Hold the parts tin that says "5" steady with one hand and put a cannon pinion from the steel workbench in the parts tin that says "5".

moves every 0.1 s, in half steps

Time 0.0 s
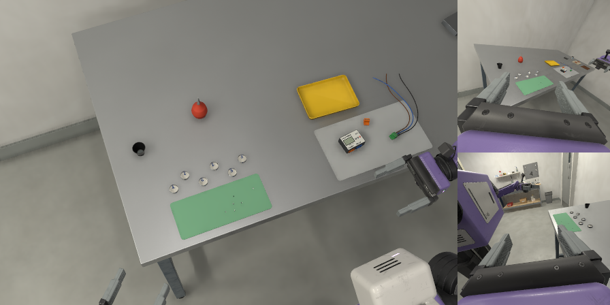C564 R593784360410515459459500591094e683793311 L457778306531515594595491470094e477782180

R500500500500500500460 L500500500500500500460
R486506504501504497460 L498506512504496498460
R467516510500510494460 L498514531509490496460
R441528519501518487483 L498528557516482496483
R418538526500524480500 L499544579517472495500
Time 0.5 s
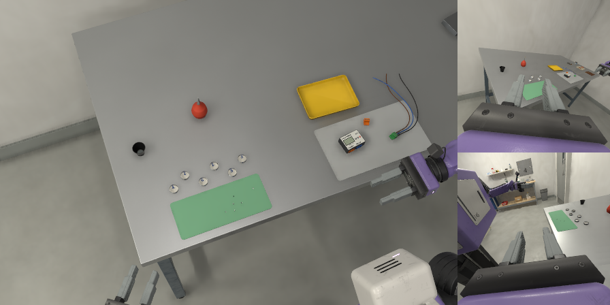C564 R585787362408520466465502594038e683793312 L456781313524508597597491477038e476783182

R404544530500528478500 L502558592511468495500
R398548532501530478500 L507570595501464497500
R398548532501532478500 L515578587488468503500
R398548532501534478500 L524580581476472506500
R398548532501534476500 L534576575468480507500
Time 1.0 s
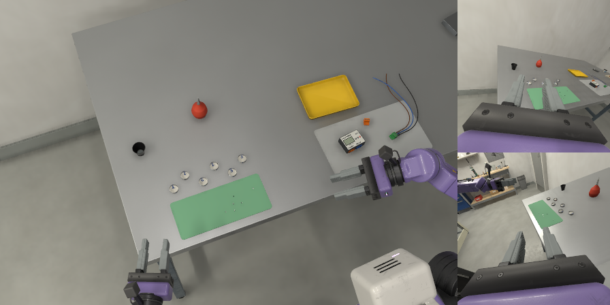C564 R562798369408537487489506599038e682786327 L459797333500513599600492501038e458777194

R399550534501534476500 L545572570462488507500
R408544530502530480500 L545566559462494507500
R423538524502526484500 L540552544466500506500
R434532519503522486500e432396592 L536538533471504504500
R440530517503520486500e423416580 L534530529473506503500
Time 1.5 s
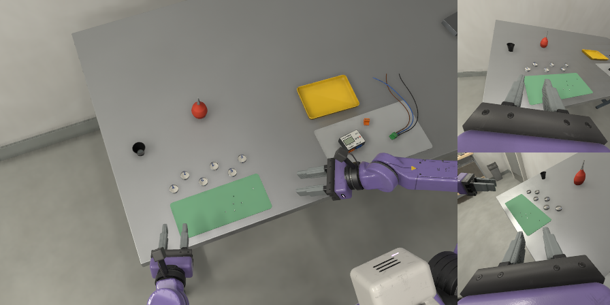C564 R543808375414551507511505599038e671760353 L468809345497538592600497504038e443765217

R436530518500520485500e416450574 L535530531472508505500
R431532521500522485500e410480571 L538530534472508505500
R425534523500524485500 L541530535471510504500
R420534525502526484500 L544530538468514502500
R423532524502524484500 L543526534470516502500
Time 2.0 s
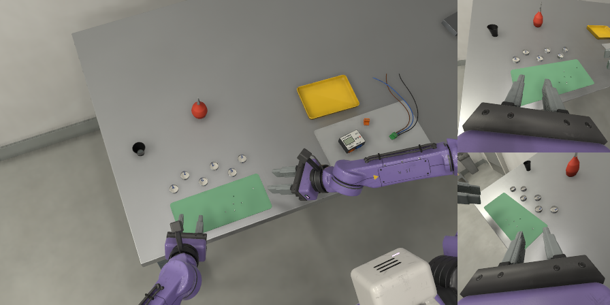C564 R526816380424562521528502596038e650753370 L477816353503559581600500496038e438759236

R438526518501520487500 L536520528475514502500
R462516512501514491500 L525512518483510501500
R483506505 L515504509
hold
hold
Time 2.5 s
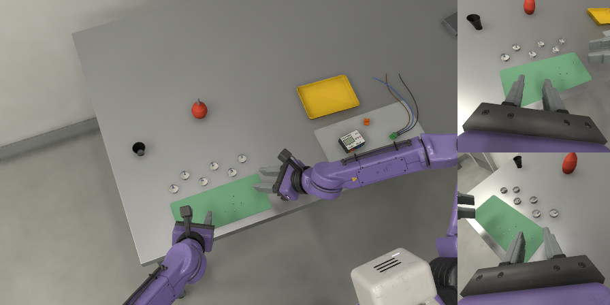C564 R519819382429566527536500593038e636752375 L481819356507566574600500490038e439754247

hold
hold
R493502505501492502500 L507502506500498500484
R486502508500482504500 L514504513
R479506511500472504500 L524506520500496500500
R474506511499466507500 L528506525500494500500
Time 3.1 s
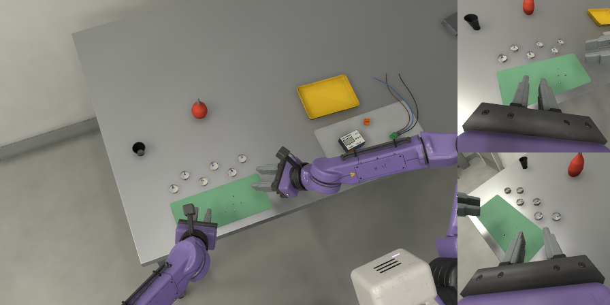C564 R517819383426564520527501596038e635752375 L483819358506566575600500492022e439754250

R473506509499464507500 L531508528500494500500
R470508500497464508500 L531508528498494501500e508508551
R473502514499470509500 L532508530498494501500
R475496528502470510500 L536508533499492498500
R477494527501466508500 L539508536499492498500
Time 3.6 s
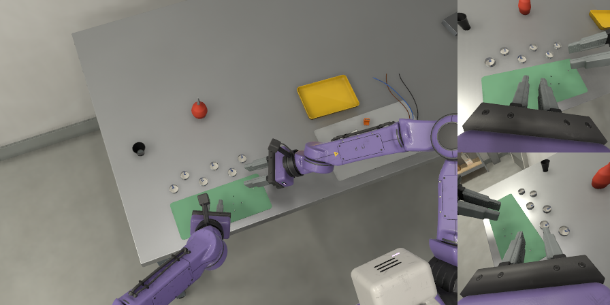C564 R510820386419559499500502600038e614731370 L491821365502567574600500497022e441755263

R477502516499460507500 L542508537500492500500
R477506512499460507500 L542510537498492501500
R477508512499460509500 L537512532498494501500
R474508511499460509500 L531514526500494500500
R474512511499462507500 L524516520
